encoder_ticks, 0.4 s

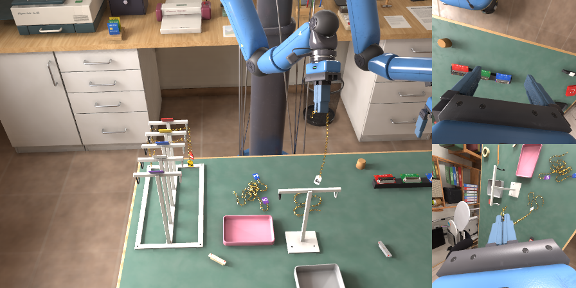R joints -35 27 112 -25 -109 -87, 568 14 355, 59 -8 -80, -78 -32 -55, 5. L joints 29 16 98 0 -114 -29, 464 433 154, 0 0 -100, 0 100 0, 94. Torso joints 758. Base. Camera 1489 -307 1055, -75 3 -66, 6 100 -3
1652,2356,3327,1760,811,1057,5,2383,2230,3160,2048,753,1713,94,758,0,0,2048

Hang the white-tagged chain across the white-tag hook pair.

1759,2321,3402,1733,816,1015,0,2383,2230,3160,2048,753,1713,94,758,0,0,2048
